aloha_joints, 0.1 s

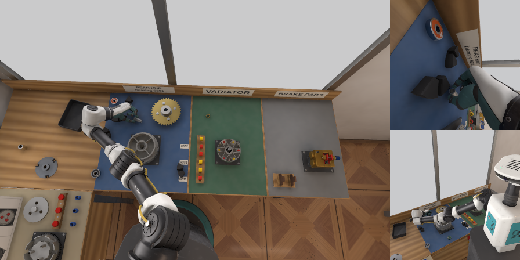R joints 45 20 29 -31 -97 64, 405 -543 14, -61 2 -79, -3 -100 0, 6, tips 15 30 124, 16 60 126, 7 43 74, -10 40 66, -21 39 59. Torso joints 450. Base. Camera -32 -264 1074, 12 -30 -95, -92 -38 1
[0.777, 0.358, 0.500, -0.547, -1.701, 1.108, 0.07, 0.015, 0.030, 0.124, 0.016, 0.060, 0.126, 0.007, 0.043, 0.074, -0.010, 0.040, 0.066, -0.021, 0.039, 0.059, 0.450, 0.000, 0.000, 0.000]

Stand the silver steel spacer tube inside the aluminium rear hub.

[0.777, 0.357, 0.499, -0.546, -1.700, 1.108, 0.00, 0.016, 0.045, 0.120, 0.017, 0.044, 0.121, 0.007, 0.043, 0.072, -0.010, 0.040, 0.063, -0.020, 0.039, 0.056, 0.450, 0.000, 0.000, 0.000]
